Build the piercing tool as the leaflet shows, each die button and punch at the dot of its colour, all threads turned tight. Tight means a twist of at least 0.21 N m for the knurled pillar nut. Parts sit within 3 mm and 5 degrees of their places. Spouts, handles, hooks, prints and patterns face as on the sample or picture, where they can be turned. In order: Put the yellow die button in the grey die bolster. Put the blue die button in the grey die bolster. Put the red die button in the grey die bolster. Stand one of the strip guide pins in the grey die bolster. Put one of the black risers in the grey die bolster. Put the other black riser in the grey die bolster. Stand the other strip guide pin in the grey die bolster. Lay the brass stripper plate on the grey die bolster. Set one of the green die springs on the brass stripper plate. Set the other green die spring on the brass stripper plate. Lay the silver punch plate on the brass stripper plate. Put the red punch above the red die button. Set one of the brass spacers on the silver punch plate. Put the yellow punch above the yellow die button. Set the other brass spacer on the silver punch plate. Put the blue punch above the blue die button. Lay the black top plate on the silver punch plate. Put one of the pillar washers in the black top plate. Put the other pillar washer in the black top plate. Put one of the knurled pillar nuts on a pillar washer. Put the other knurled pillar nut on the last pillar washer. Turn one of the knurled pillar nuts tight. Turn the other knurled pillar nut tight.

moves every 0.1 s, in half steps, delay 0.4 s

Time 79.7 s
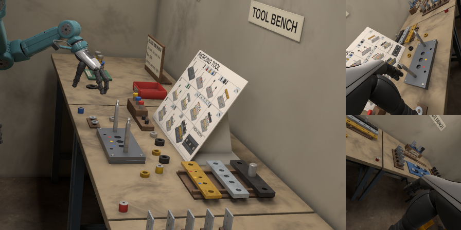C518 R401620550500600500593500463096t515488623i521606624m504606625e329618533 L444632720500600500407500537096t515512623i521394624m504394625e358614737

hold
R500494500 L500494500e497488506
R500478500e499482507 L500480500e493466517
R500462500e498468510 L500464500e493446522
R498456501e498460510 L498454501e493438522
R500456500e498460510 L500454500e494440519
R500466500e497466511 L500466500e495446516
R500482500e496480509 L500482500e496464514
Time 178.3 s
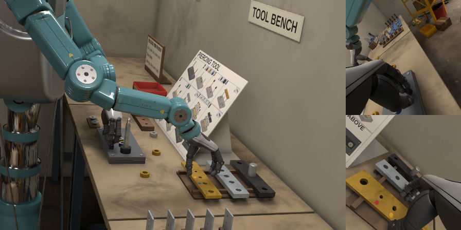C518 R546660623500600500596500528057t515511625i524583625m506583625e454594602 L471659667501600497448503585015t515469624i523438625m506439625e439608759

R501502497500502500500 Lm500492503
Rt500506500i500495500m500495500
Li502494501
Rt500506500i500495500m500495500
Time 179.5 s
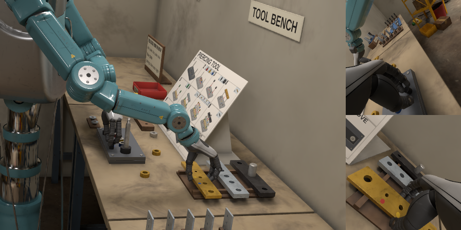C518 R546664624500600500596500528046t515517624i524578625m506578625e455595606 L471659667502600498448502585018t515469624i525434626m506438623e439608759

Li499502500m501489506
hold
Lm501488506
Lm501488506
Li499502499m501488507
Lm501487507
Li499503499
R502498499 L495524507m501486506
R502492499 L495518507
R502484499 L495508507m501485506
R502472499 L497496506
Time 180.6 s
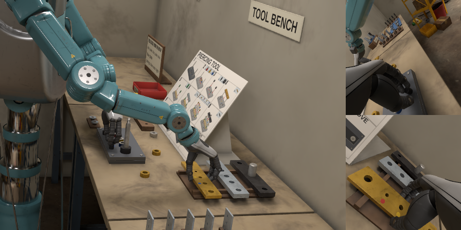C518 R546664624500600500596500528044t515518624i523577625m506577625e455595606 L471659667502600498448503585016t515469624i524436626m506439625e439608759

R502460504 L497484506t500503500i500500499m501484504
R489458513 L492466511501498502500t500508500i501491500m501481501
R475452525 L486450521501496502500t500512500i501486501m500492497
R460446539 L484436542500490500500m499502496e503488539
R449440550 L488428563500484500500t500506500i500494500m499507496e500486555
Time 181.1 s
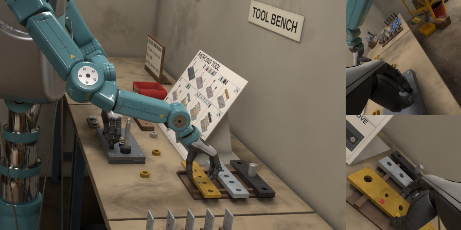C518 R545662623500600500596500528044t515518624i523577625m506577625e454595604 L471658668501600500448501585018t515469624i523439625m507433628e439608759

R439438560 L497434581500480500500e496486565
R431436566 L508446591500478500500
R427438568 L515458601501478502500
R427440571 L519466603501480502500
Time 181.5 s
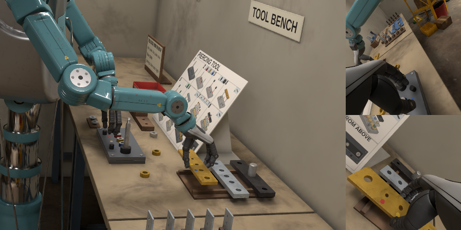C518 R541654628500600500596500527044t515518624i523577625m506577625e449596599 L468648673500600500445500583041t515479624i524427626m507419627e440606764

R425444572 L523474603502480499500
R423448573 L528480603502480499500
R421452573 L530484604501480502500
R420458576 L530488604501478502500
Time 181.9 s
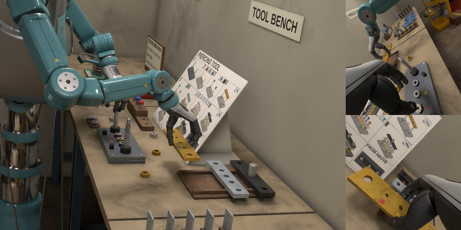C518 R526642641500600500596500527044t515518624i523577625m506577625e442599594 L469636692500600499432500574042t515481624i524425625m506424625e437603780

R420464579 L532492603500478500500
R419468577 L535496604500480500500
R419478574 L536498603500480500500e464444560
R421488573 L538500602502480499500
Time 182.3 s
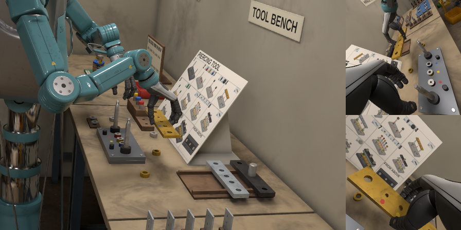C518 R510632655500600500596500527044t515518624i523577625m506577625e439602596 L475631714500600500422500563042t515482624i524425625m506424625e431595797

R431496566 L538502602502478499500
R444504552 L538506602500478500500
R463512533 L540510601500480500500
R480516517 L544512599500480500500
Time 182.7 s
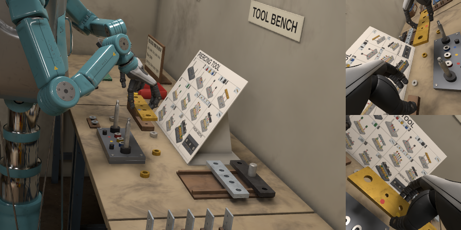C518 R492626671500600500596500527044t515518624i523577625m506577625e438607605 L482629736500600499413500550042t515482624i524425625m506424625e422585811

R492510506t501529492i499486497 L544514596500480500500
L544516596502478499500
L545518598502478499500
L546522596500480500500
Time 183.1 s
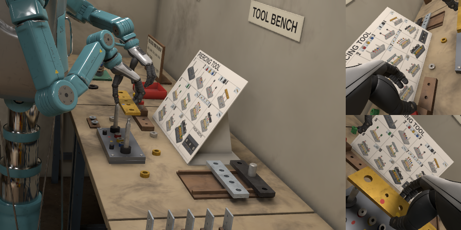C518 R480628682500600500596500527044t515517624i523577625m506577625e434612613 L490630759500600500407500536042t515482624i524425625m506424625e416575819

L550526594500480500500
L552532590502478499500
L554538585502478499500
L556544579502480499500
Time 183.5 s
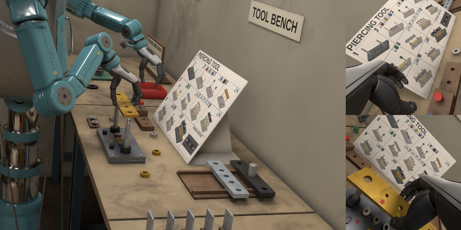C518 R479630683500600500596500528044t514518624i523577625m506577625e433612613 L499634780500600500402500521042t515482624i524425625m506424625e414572821

L555552566502486499500
L553558549502492499500
L544550527502496499500
L530536509
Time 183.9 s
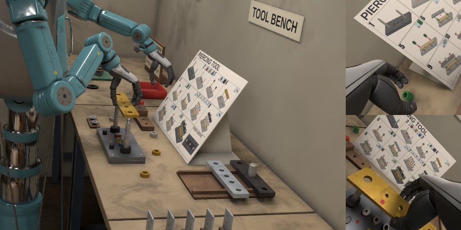C518 R479630683500600500596500528044t514518624i523577625m506577625e433612613 L510641799499600500400499505042t515482624i524425625m506424625e418575818

R498494501 L514520501
hold
hold
hold
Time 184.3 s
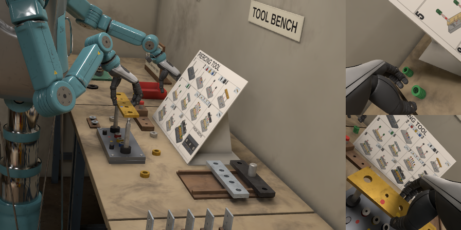C518 R479630683500600500596500528044t514518624i523577625m506577625e433612613 L521652811499600500400499498042t515482624i524425625m506424625e428582811

R501502502498500501500e504498498
R499512503496502502500e503500501
R499520503e496502497
R499524503e490504494
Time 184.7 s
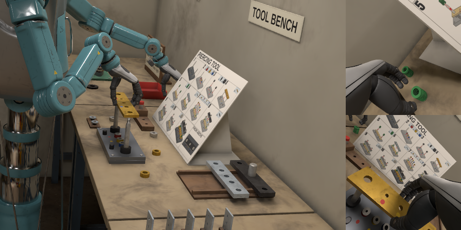C518 R479630683500600500596500528044t514518624i523577625m506577625e433612613 L523654811500600500400500498042t515482624i524425625m506424625e430583808

R500520500e491502491
R500516500e493504495
R500514500e493504495
R498512501e494502494
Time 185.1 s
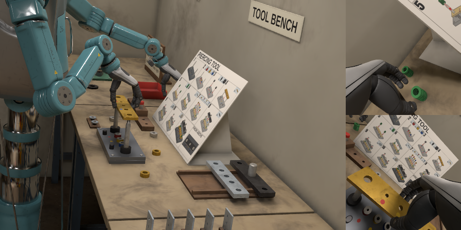C518 R479633683499600498596501527044t514518624i523577625m506577625e433612613 L523654811500600500400500498042t515482624i524425625m506424625e430583808

hold
L500500500
R500494500
hold
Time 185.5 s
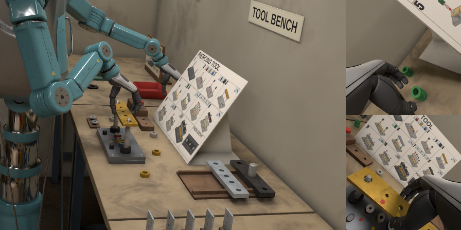C518 R479638683499600498596501527044t514518624i523576625m506577625e431613612 L523654811500600500400500498042t515482624i524425625m506424625e430583808

R500496500 L500502500
R500512500t503529493 L503512494
R500528500 L510526488t500497500i500502500m500502500
R500540500 L510534488t500494500i500505500m500505500
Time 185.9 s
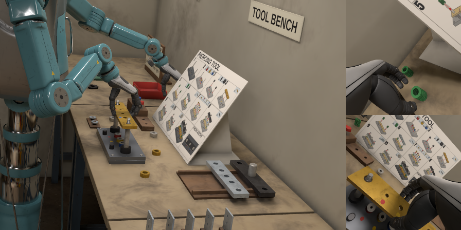C518 R479640683499600498596501527044t514518624i523577625m506577625e431613612 L523654811500600500400500498042t515482624i524425625m506424625e430583808

R500542500 L507536492
R498544501 L503532496t500495500i500505500m500505500
R498542501 L502526499t500496500i500505500m500505500
R500534500 L500514500t500496500i500505500m500505500
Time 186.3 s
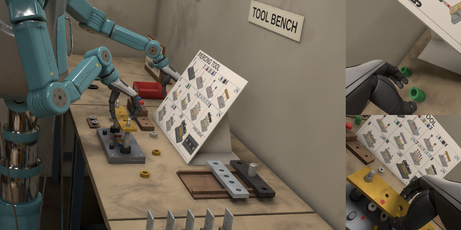C518 R479643683499600498596501527044t514518624i523576625m506577625e429613611 L523657810500600500400500498041t515481624i524425625m506425625e432584806

R500522500 Lt500496500i500505500m500505500
R500516500 L498500501t500501500i500505500m500505500
R498512501 Lt500498500i500501500m500501500
R498504501 Lt501492498i499502499m500502499
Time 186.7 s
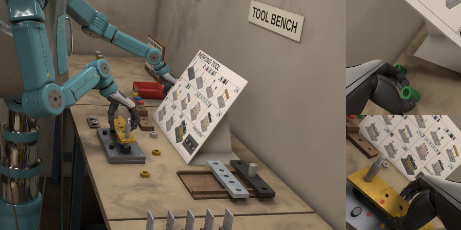C518 R479654683499600498596501527044t515517625i524576625m506577625e426614611 L525664809500600500400500498028t515475624i524432625m506431625e435587802

Lt501486496i499503498m500503498
Lt501485496i499505498m500505497
Li499507499m500506498
R500506500t502523495i499489499m500489497 L499496498t501488497m500507498
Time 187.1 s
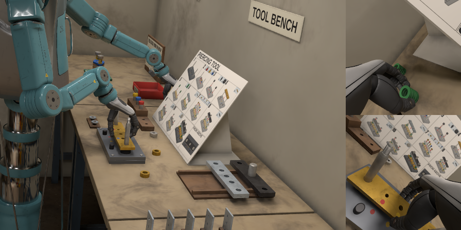C518 R479659683499600499596501527044t514517625i523576625m506577625e425615611 L525664809500600500400500498025t515475625i524436626m506435626e435587802

Rt501508499i500496500m500496499 L488482490499502498500i499507498e482488525
R500504500t500499500i500501500m500501500 L472468481499506498500
Rt500499500i500502500m500502500 L450454465498514501500
R497500499t500499500i500502500m500502500 L434444449498522501500
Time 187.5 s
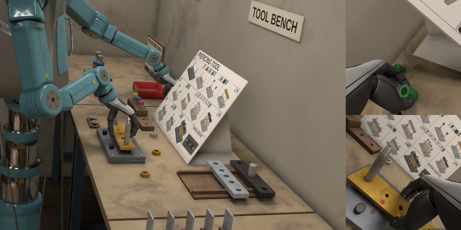C518 R479659683499600499596501527044t514517625i523576625m506577625e425615611 L524664809500600500400500498022t515471624i524435625m507434625e435588802

R497492499t500499500i500502500m500502500 L428440436500528500500
R499484498t500494500i500506500m500506500e509496495 L429442429500530500500
R502474499t501494500i500506500m500506500 L431444426498530501500
R504468498t501503500i500497500m500497500 L434446422499530503500
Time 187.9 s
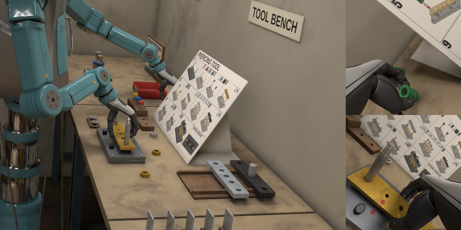C518 R479659684499600499596501527048t514515625i524578625m506578625e425615611 L519658804500600500400500503022t515472624i524435625m507434625e427584809

R509458491500496500500i500497500m500497500 L436450418499530503500
R516448478500492500500t501510499i500495500m500495500 L442450416498530501500
R526432464500488500500t500503500i500497500m500497500 L444452412498530501500
R536418454500484500500t500502500m500498500 L446456411498530501500
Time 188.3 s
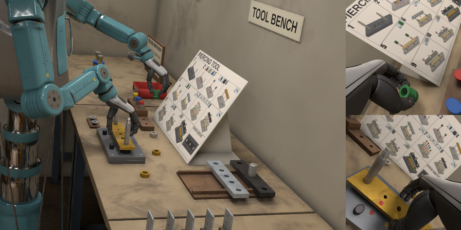C518 R479656683499600499596501527058t514511625i524583625m506583625e426614610 L504646790501600500403501524022t515472624i524435625m507434625e415576819

R543414445500482500500t500507499i500495499m500496499 L449460407498530501500
R545418440502480499500t500499500i500499500m500499500e542446439 L451462404500530500500
R549424435502480499500 L456464401500530500500
R552428432501482502500 L460468399500530500500
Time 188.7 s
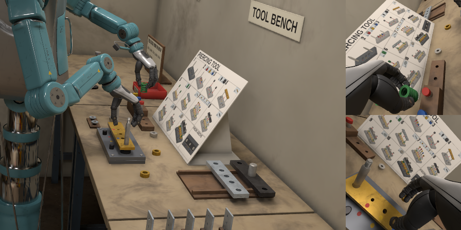C518 R482644679499600499595501532045t516518624i524579625m506579625e430611606 L491636772500600500410500544022t515472624i524435625m507434625e411570822

R554432431501482502500 L461474396499528503500
R556434430500480500500 L466478393498528501500
R556438427500480500500 L472484392500530500500e564544446
R555440425503482501500 L476490391500530500500
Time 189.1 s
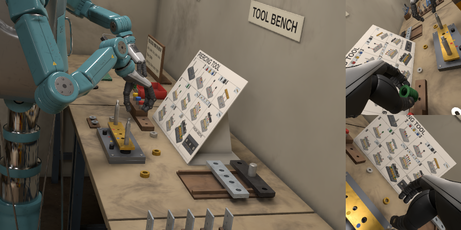C518 R492627667500600499589500545043t515519624i524576625m506577625e439601593 L481627751501600500422500563022t515472624i524435625m507434625e414573820

R553440429503484501500 L484500393498524501500
R548444436500484500500 L489508402498516501500
R536456454 L495514430500508500500
R524468469500496500500 L498518458
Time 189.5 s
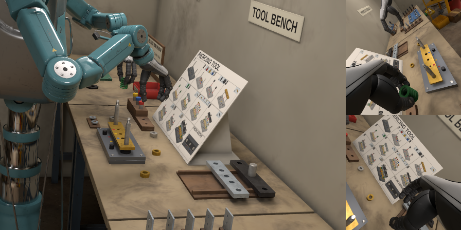C518 R504613652500600499582500557045t515517624i524577625m506577625e443588583 L474623729500600500437500578022t515472624i524435625m507434625e426582811

R510484485 L500514482
hold
R500500500
L500500500
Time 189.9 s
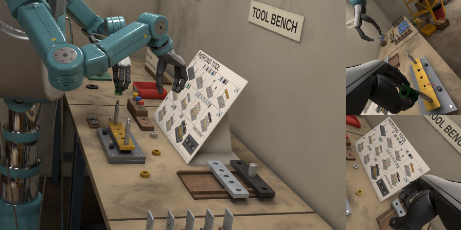C518 R514601638500600500575500566045t515517624i524577625m506577625e446579579 L472624708500600500448500585022t515472624i524435625m507434625e437591796

L500502500
L500512500
L502526499
L502538499
L500546500
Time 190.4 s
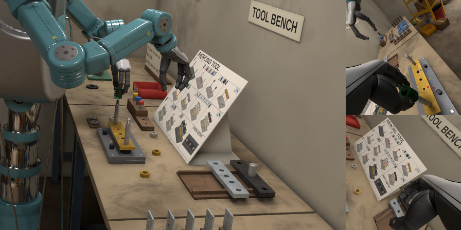C518 R516599636500600500575500566045t515517624i524577625m506577625e447578578 L472626706500600500448500585022t515472624i524435625m507434625e438593794

L500560500
L500568500
L500566500
L500556500
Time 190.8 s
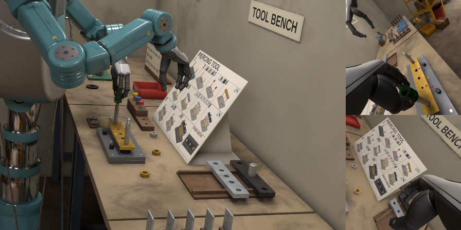C518 R516599637500600500575500566045t515517624i524577625m506577625e447578578 L472631706500600500448500585022t515472624i524435625m507434625e436594794

L500542500
L498530501
L500516500
L500506500
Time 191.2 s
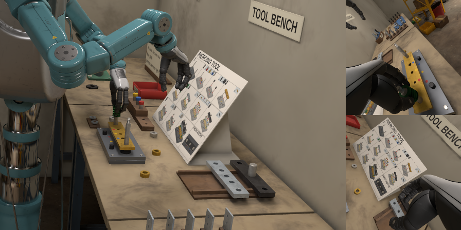C518 R516599637500600500575500566045t515517624i524577625m506577625e447578578 L472644706500600500448500585022t515472624i524435625m507434625e431598793

hold
hold
Lt501494499i500503500m500503499
Lt500501500i500501500m500501500
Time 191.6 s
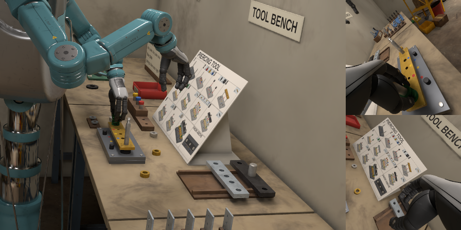C518 R516599637500600500575500566045t515517624i524577625m506577625e447578578 L472651706500600500448500585022t515472624i524435625m507435625e429600792

L500500500i500499500m500499500
Lt500501500i500498500m500498500
Lt500501500i500497500m500497500
Lt500502500i500497500m500497500
L500500500t500505500i500496500m500496500
Li500496500
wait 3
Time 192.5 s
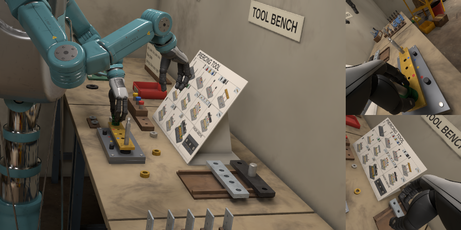C518 R516599637500600500575500566045t515517624i524577625m506577625e447578578 L472651706500600500448500585028t515475624i524432625m507431625e429600792

hold
L500488500
L500470500
L500450500
L500434500
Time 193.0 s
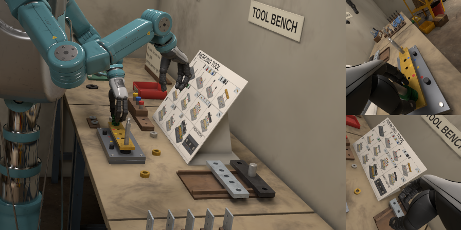C518 R516599637500600500575500566045t515517624i524577625m506577625e447578578 L472651706500600500448500585035t515479624i524428625m507428625e429600792

L500420500
L502410499
L505418522500496500500t500503500i499497500m500496500e525464521
L513442563500490500500
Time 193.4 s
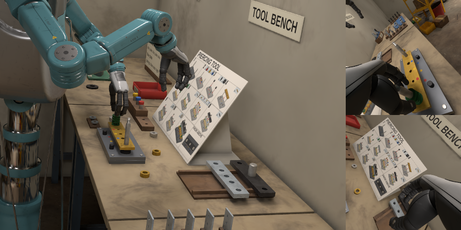C518 R516599637500600500575500566045t515517624i524577625m506577625e447578578 L472644706500600500448500585035t515479624i524428625m507428625e431599793

L522464593501484502500
L529476602501478502500i500499500
L536482601500474500500
L542486600500474500500
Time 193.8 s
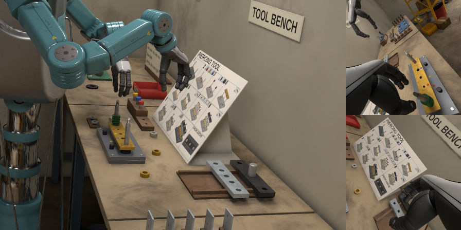C518 R516599636500600500575500566045t515517624i524577625m506577625e447578578 L473626709501600500446500584038t515480624i524427625m507426625e436593796

L546490600500474500500
L550496598500474500500
L553500596500474500500
L557502594500476500500
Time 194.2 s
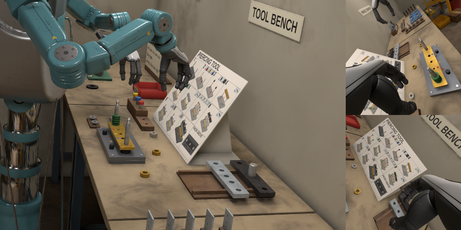C518 R516599637500600500575500566045t515517624i524577625m506577625e447578578 L479621731500600500433500574042t515482624i524425625m507424625e428582810

L560502593500474500500
L562504592502474499500
L565506588502474499500
L568508586500474500500
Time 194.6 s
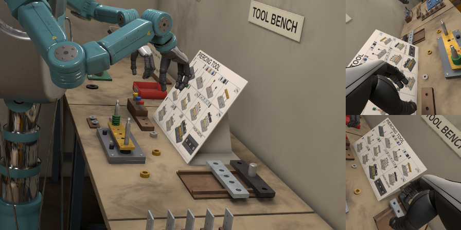C518 R516599637500600500575500566045t515517624i524577625m506577625e447578578 L490620752500600500420500560042t515482624i524425625m507424625e420574818

L572508584500474500500
L573508581502474499500
L573510579502476499500
L577510577502476499500
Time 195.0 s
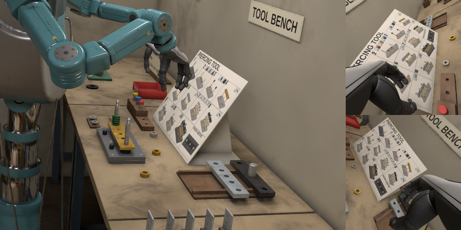C518 R516599637500600500575500566045t515517624i524577625m506577625e447578578 L503621772500600500410500544042t515482624i524425625m507424625e419571820

L582510574502474499500
L587508570502474499500
L588506564502476499500
L586504559502480499500
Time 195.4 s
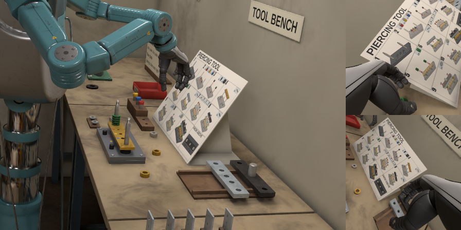C518 R516599637500600500575500566045t515517624i524577625m506577625e447578578 L518623790500600499404500526042t515482624i524425625m507424625e425573817

L574504545502488499500
L556502529
L533500516
L514498506
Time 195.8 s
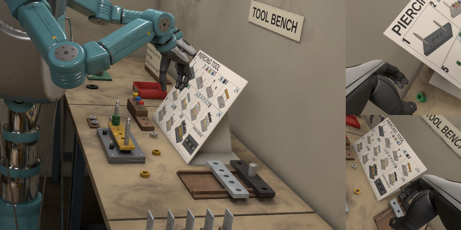C518 R516599637500600500575500566045t515517624i524577625m506577625e447578578 L536625805499600499400499508042t515482624i524425625m507424625e439574808

hold
hold
hold
R502504499 L500506500
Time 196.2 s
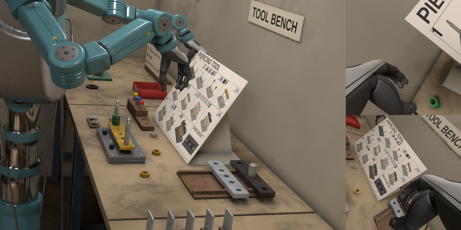C518 R516599636500600500575500566045t515517624i524577625m506577625e447578578 L546625811499600499400500505042t515482624i524425625m507424625e453570797

R502516499e500516500 L500516500e498520501
R500530500e502532499 L502530499e498542501
R501544502e503544496 L502546499e498558501
R503552501e501546497 L502554499e500562500
R500554500e500546496 L500556500e499562498
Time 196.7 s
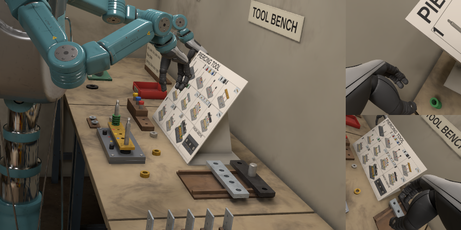C518 R516599636500600500575500566045t515517624i524577625m506577625e447578578 L546625811500600500400500505042t515482624i524425625m507424625e454570796

R499546498e500544496 L500546500e499558503
R500540500e503542496 L500540500e498554505
R500540500e505540497 L499538503e497552506
R500540500e504540495 L501540502e498552505
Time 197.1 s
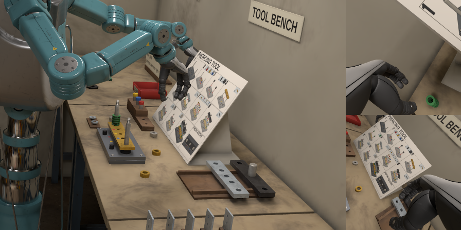C518 R516608637500600500575500566045t515517624i524577625m506577625e447587578 L546635811500600500400500505042t515482624i524425625m507424625e453580796

R500542500e504542495 L500542500e498554505
R500540500e504540495 L499540498e498556505
R500536500e504538495 L500534500e498556505
R500526500e508536494 L500526500e498552508
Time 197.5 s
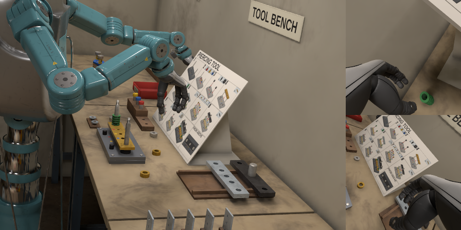C518 R516618636500600500575500566045t515517624i524577625m506577625e448596577 L546644811500600500400500505042t515482624i524425625m507424625e453593797

Re507520496 Le498536505
hold
R497498499
hold
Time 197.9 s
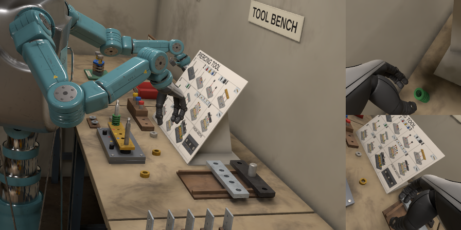C518 R516626637500600500575500566045t515517624i524577625m506577625e448604576 L546652811500600500400500505042t515482624i524425625m507424625e453604798

L500502500
hold
L502510495
L505524488500498500500t501499500i500501500m500501500
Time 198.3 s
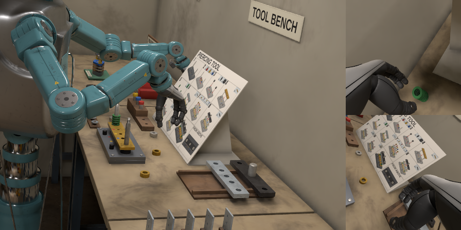C518 R516627636500600500575500566045t515517624i524577625m506577625e449607576 L546654811500600500400500505042t515482624i524425625m507424625e453609799

L506536486t501495500i500505500m500505500
L505540488
L503536494t500495500i500505500m500505500
L503530496t500496500i500505500m500505500
